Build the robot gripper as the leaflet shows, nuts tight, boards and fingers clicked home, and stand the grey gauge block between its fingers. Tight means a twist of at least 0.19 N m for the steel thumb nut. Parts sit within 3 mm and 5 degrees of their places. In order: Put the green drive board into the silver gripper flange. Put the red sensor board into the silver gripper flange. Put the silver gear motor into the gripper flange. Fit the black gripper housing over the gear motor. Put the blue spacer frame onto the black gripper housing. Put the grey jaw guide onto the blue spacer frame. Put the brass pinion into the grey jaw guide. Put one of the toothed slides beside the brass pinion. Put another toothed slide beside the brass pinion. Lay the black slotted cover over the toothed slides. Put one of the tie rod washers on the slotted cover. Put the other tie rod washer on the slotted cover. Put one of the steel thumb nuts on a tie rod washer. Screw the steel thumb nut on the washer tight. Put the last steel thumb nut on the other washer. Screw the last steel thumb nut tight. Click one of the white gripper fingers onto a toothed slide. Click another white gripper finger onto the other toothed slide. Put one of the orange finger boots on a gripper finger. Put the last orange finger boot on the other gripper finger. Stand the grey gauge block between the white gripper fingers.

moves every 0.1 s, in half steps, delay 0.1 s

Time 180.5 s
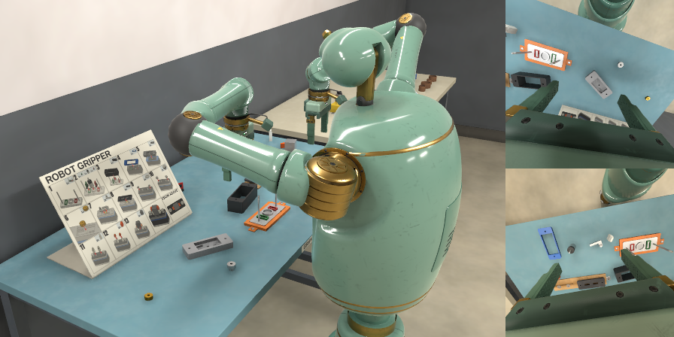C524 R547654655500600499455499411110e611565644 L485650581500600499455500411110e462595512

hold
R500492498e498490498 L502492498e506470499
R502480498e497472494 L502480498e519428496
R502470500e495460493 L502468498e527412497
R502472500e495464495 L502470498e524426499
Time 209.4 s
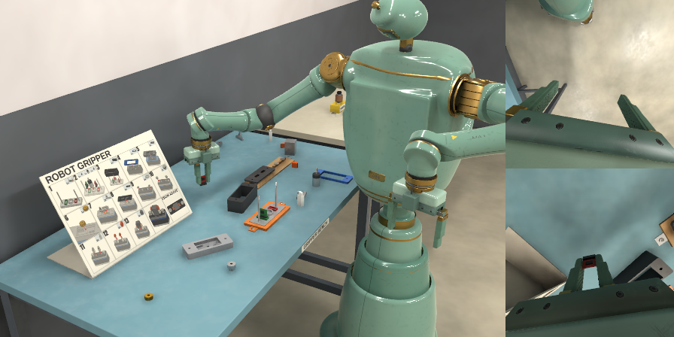C524 R453692654499600500587501549023e506651702 L589665518500600500570500428110e661597520

R506506497
R502502498
hold
hold
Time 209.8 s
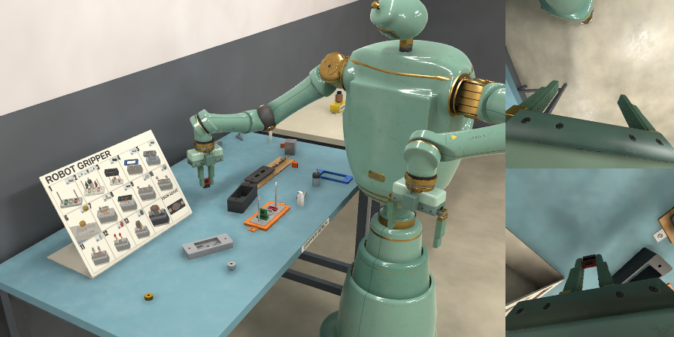C524 R455694653500600500587500549023e506652702 L589665518500600500569500428110e661597520

hold
Re490482513
Re480462528
Re478452531
Re478450527
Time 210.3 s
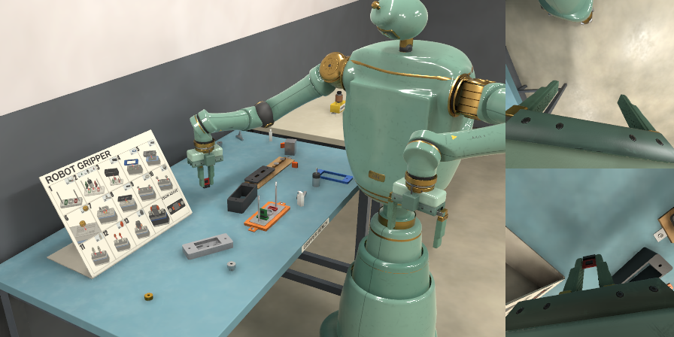C524 R455694653500600500587500549023e504648705 L589665518500600500570500428110e661597520

R502498502e481452524
R501500504e484454518
Re484454514
R500498502e485456510
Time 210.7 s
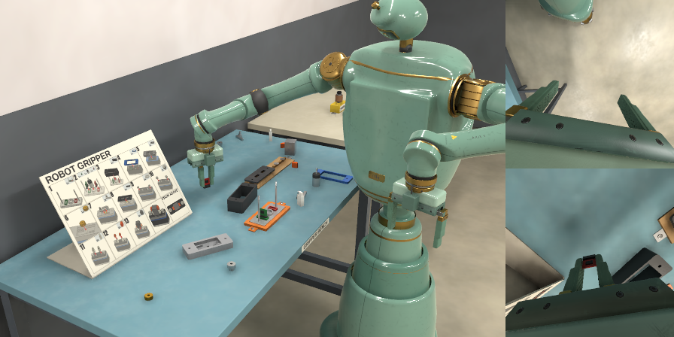C524 R455694653500600500587500550023e500637710 L589665518500600500570500428110e661597520

Re487460508
R500498502e487462504
Re494476503
hold
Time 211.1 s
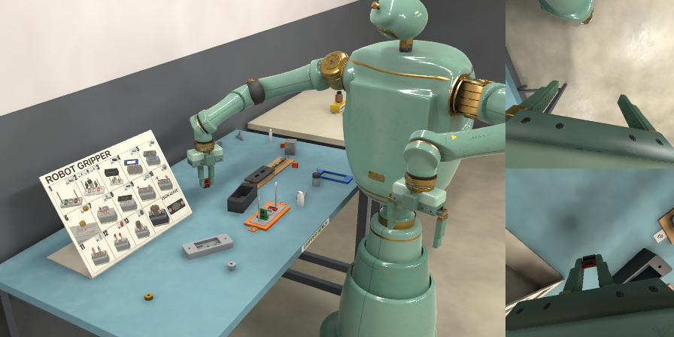C524 R455694653500600500587500550023e497628711 L589665518500600500569500428110e661597520

hold
R502490498500502500500
R506480497500504500500
R517468494500508500500
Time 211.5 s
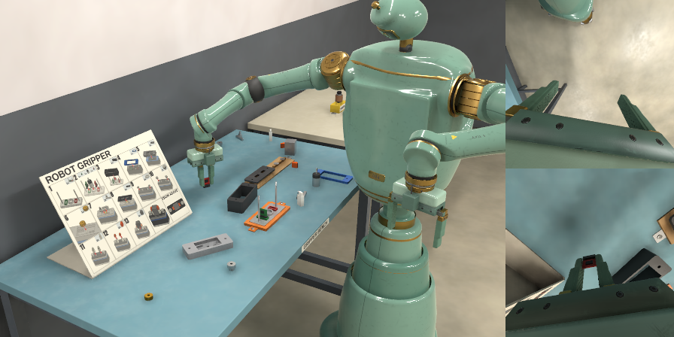C524 R455693653500600500587500549023e496627712 L589665518500600500570500428110e661597520

R528458489500516500500
R540450483500522500500
R551448476500528498500
R562448472500534498500
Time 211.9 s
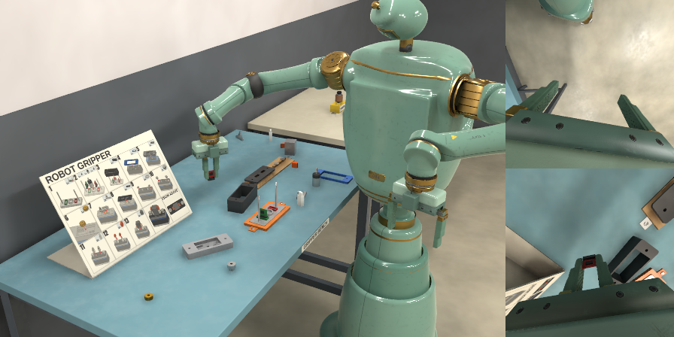C524 R461684650499600500592501539023e496624714 L589665518500600500570500428110e661597520

R569450468500536498500
R569456468500536498500
R569462468500538498500
R571468469498538500500
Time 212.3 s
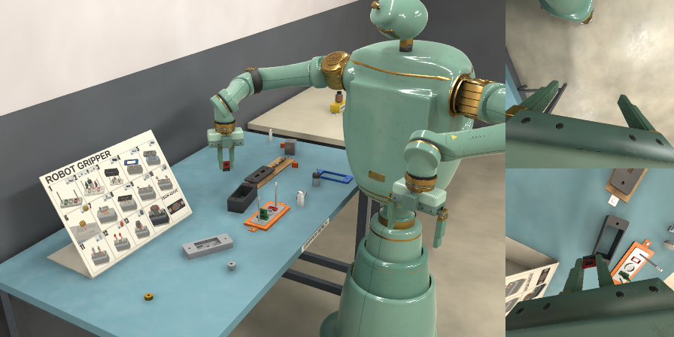C524 R475674644500600500599500514023e495620714 L589665518500600500570500428110e661597520

R571476469498538500500
R571484469500538498500
R571494467500538498500
R569508466500536500500
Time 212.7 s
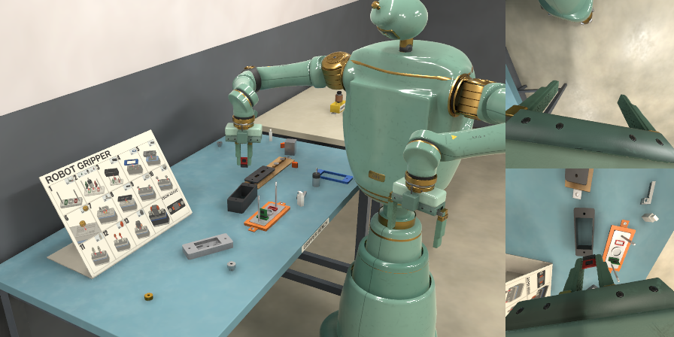C524 R490668637500600500599500485023e494618710 L589665518500600500570500428110e661597520

R569522468500536500500
R562544474498534500500
R553562479498528500500
R538574485498520498500
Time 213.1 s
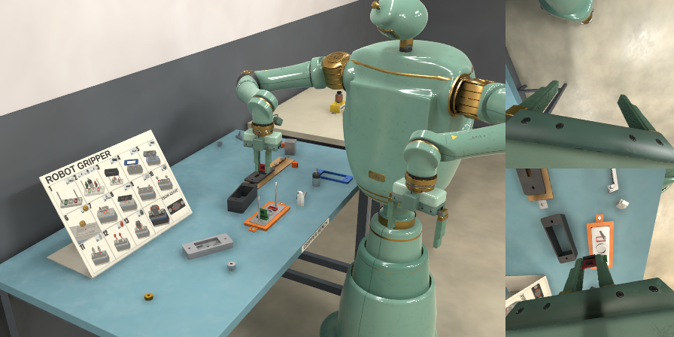C524 R504673631499600500591501459023e492621702 L589665518500600500569500428110e661597520

R524574489500512498500
R513564496500506500500
R506552499498504502500
R502534500
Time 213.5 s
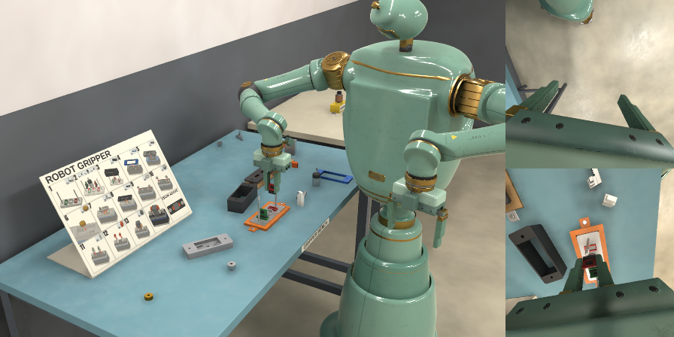C524 R510689628500600501586500449023e493629698 L589665518500600500569500428110e661597520

R500520500
R500510500
hold
hold
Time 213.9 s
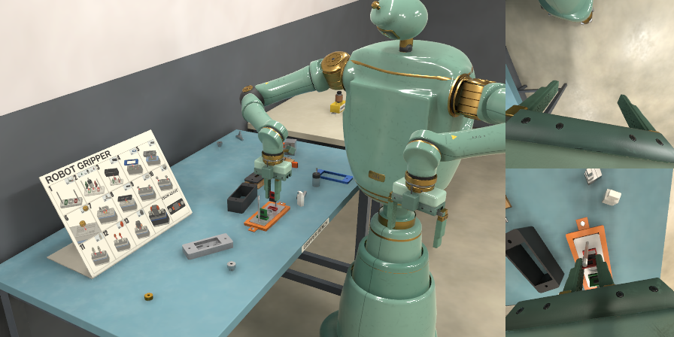C524 R510695628500600500586500448023e495632699 L589665518500600500570500428110e661597520

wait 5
R500506500500500498500
R500514500
R500520500500498498500
R500520500
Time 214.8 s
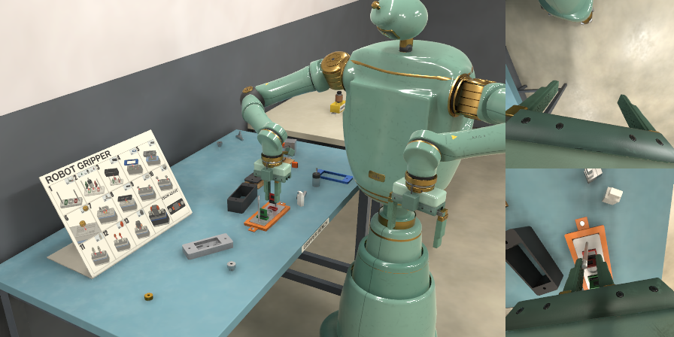C524 R510697628501600500586499449023e495633699 L589665518500600500570500428110e661597520

R500514500
R500508500
R502506500
R502506500
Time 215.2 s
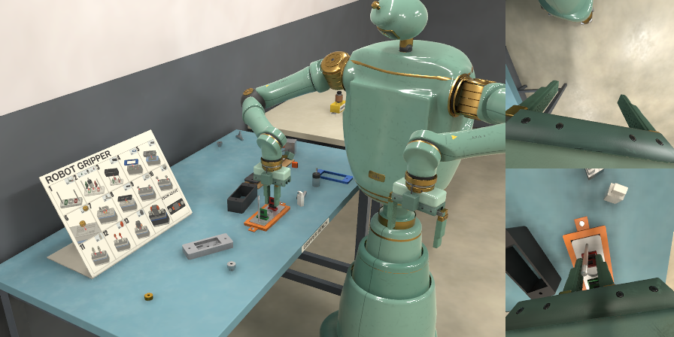C524 R510700627501600500586499449023e495635698 L589665518500600500569500428110e661597520

R500506502
R500506502
hold
hold
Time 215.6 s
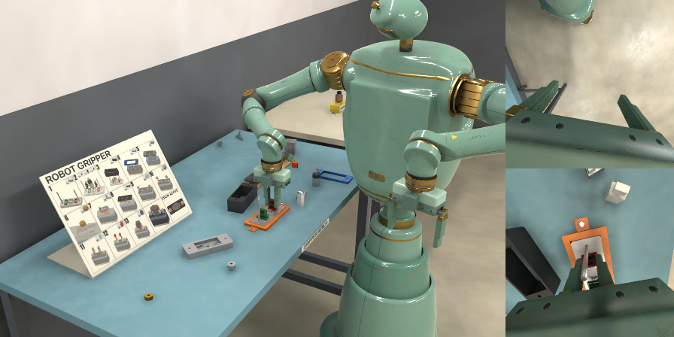C524 R510701628501600500586499449023e496635699 L589665518500600500570500428110e661597520

hold
R500504500
R500510500
R502512500
R502516500
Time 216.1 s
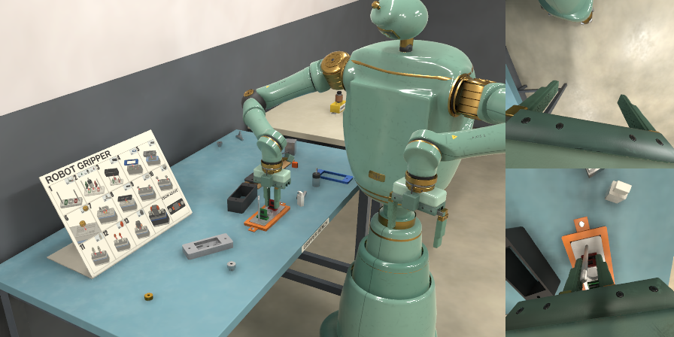C524 R510702628501600500586499449023e496636698 L589665518500600500569500428110e661597520

R502518500
R500514500
R500508500
R500502500500500500500
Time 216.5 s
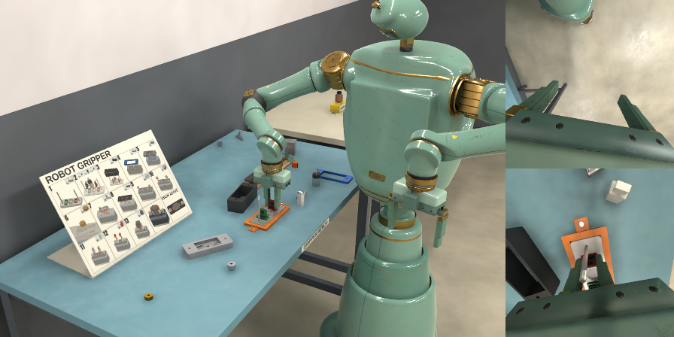C524 R510702628501600500586499449023e496636698 L589665518500600500570500428110e661597520

R500496500
R500492500
hold
hold
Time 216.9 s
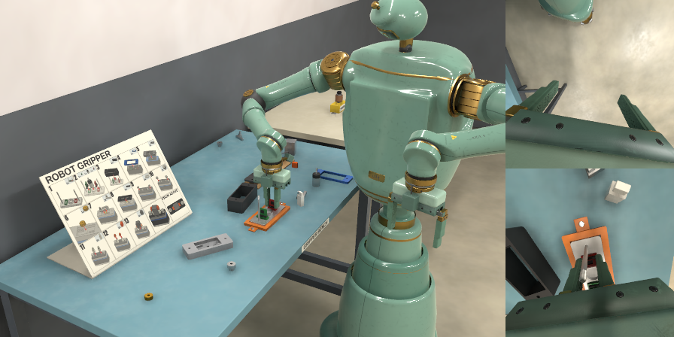C524 R510701628502600501586499449023e496636698 L589665518500600500569500428110e661597520

hold
R502498500500500500511
hold
hold
R500498502
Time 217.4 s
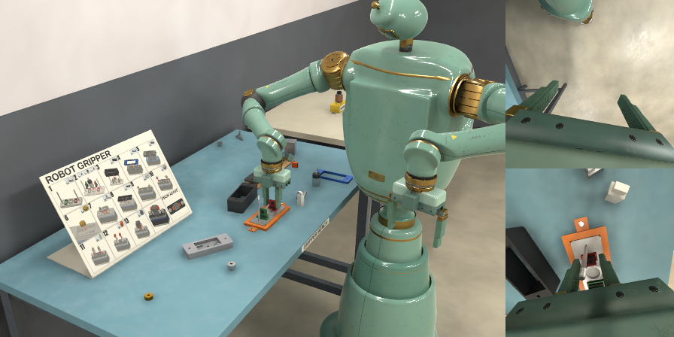C524 R510701627502600501586499449034e496635698 L589665518500600500570500428110e661597520

hold
hold
hold
R502492500
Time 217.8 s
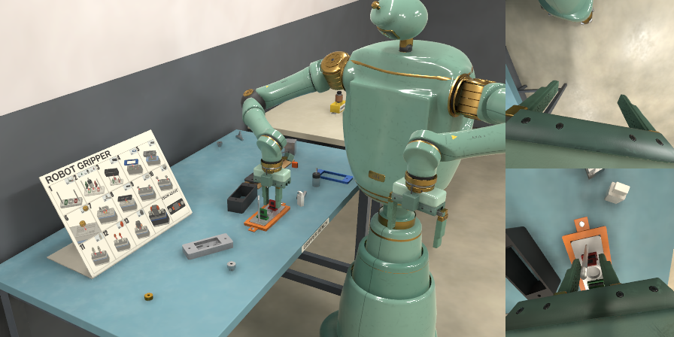C524 R510701628502600501586499449034e496635698 L589665518500600500570500428110e661597520

R500480500
R500464500
R500448500
R500428500
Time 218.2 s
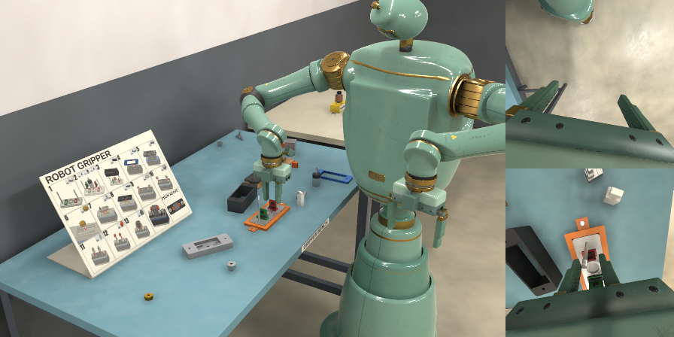C524 R510695628501600500586499449034e495633698 L589665518500600500570500428110e661597520

R500418502500502500500
R500426514
R496440528
R495460536
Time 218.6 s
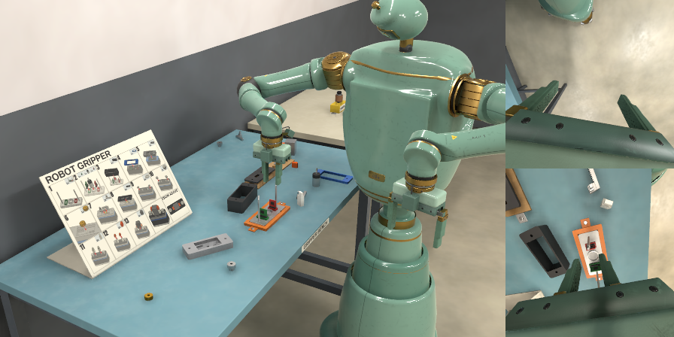C524 R510679630501600500586499449034e492625700 L589665518500600500569500428110e661597520

R495476538
R496490528
R496498516
R499500508
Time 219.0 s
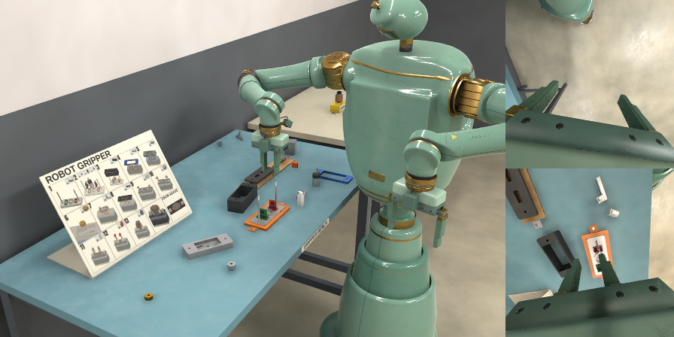C524 R509675636501600500586499449034e493620707 L589665518500600500570500428110e661597520

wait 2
R500500500
hold
B501501496
B502504489
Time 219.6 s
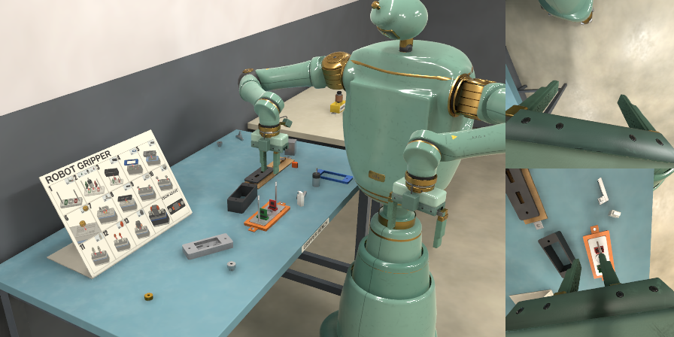C524 R509675637501600500586499449034e493620708 L589665518500600500570500428110e661597520

B504508482
B506511474
B507514466
B509517459
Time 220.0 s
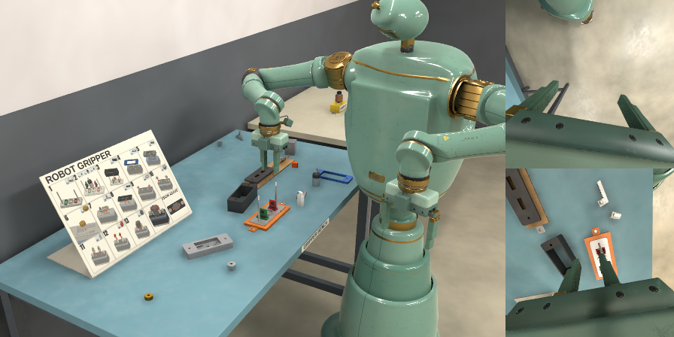C524 R509675639501600500583499444034e497620711 L583665517500600500566500425110e655597515

B511519453
B513522445
B514524439
B515526435
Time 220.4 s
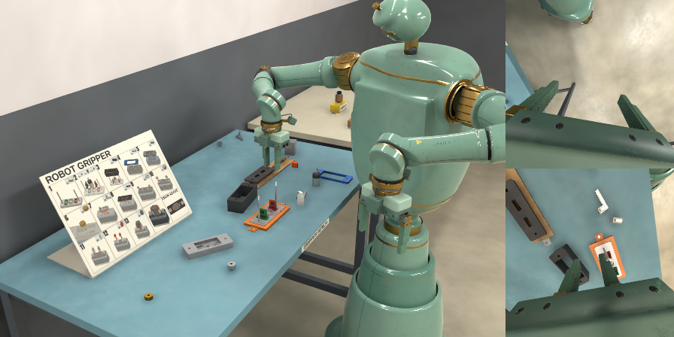C524 R511675646501600500574499433034e509620718 L567665514500600500554500416110e637597502

B516528431
B517530426
B518531423
B519532421
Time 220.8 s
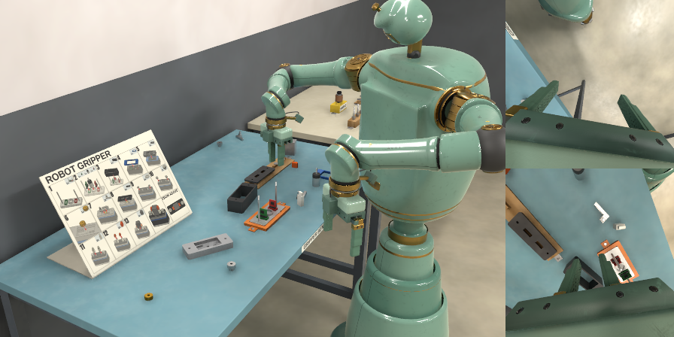C524 R515675654501600500559499419034e529620726 L542665514500600500535500406110e609597487

B520532419
B520533417
B520533417
B520533417
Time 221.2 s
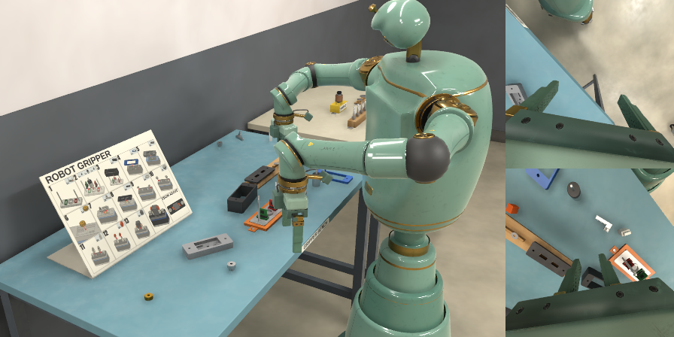C524 R522675663501600500537499407034e553620729 L514665520500600500512500401110e572597478

B519532420
B519532421
B518531423
B517529427
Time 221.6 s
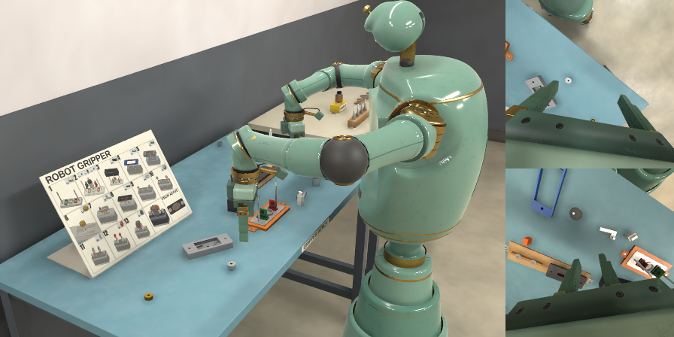C524 R531675670501600499513499401034e577620726 L488665533500600500487500401110e534597479

B516527432
B516526435
B514524440
B512522447
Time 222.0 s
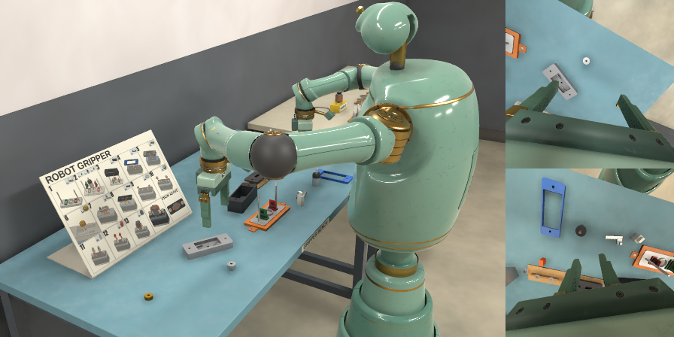C524 R540675674501600499492499400034e597620719 L469665550500600500466500406110e502597486

B511520453
B509516460
B507513467
B505510475
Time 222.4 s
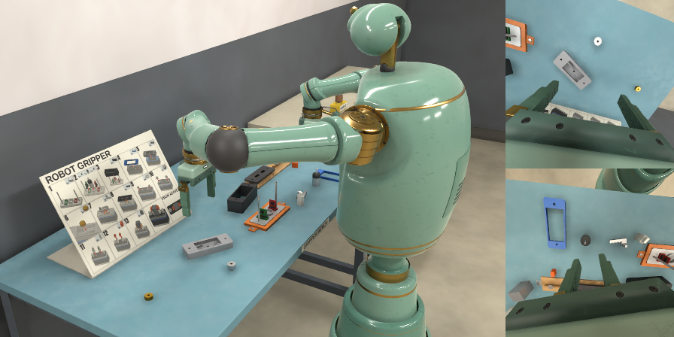C524 R546675676501600499477499403034e609620712 L458665563500600500453500412110e482597495

B504507482
B502504490
hold
hold
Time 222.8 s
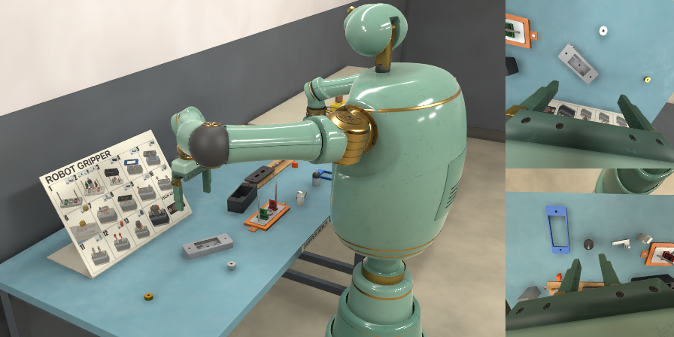C524 R549675676501600499472499404034e614620709 L454665569500600500448500415110e474597500

hold
hold
hold
hold
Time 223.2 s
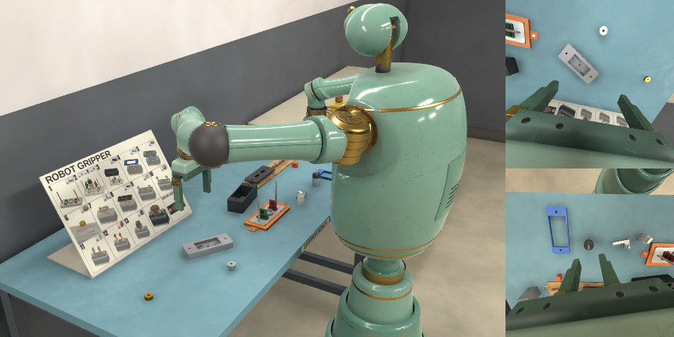C524 R549675676501600499472499404034e614620709 L454665569500600500448500415110e474597500

hold
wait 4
R500496500500496500500
R500492500500492500500
R500492500500486500500
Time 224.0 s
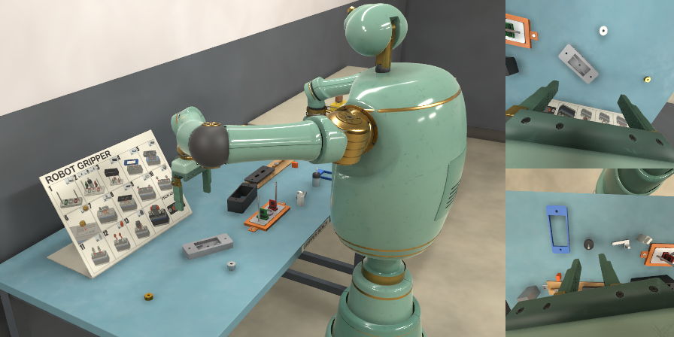C524 R549674676501600499474499404034e614620709 L454665569500600500448500415110e474597500

R502496498500478500503
R502502498500470500500
R502506500500464500500
R500508500500464500500
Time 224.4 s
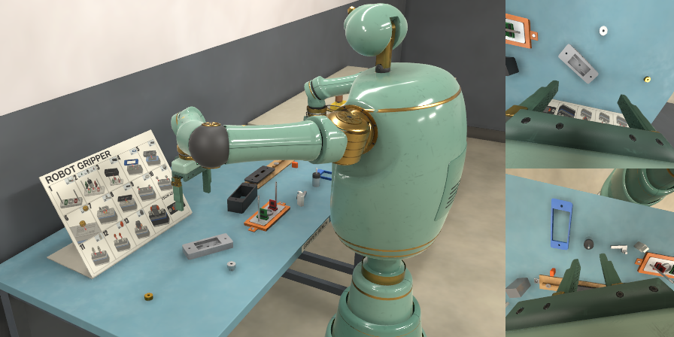C524 R549674676501600499492499400037e614620709 L454665569500600500448500415110e474597500

R500508500500464500505
R502510500500464502500
R502512500500464502500
R502512500500462500500
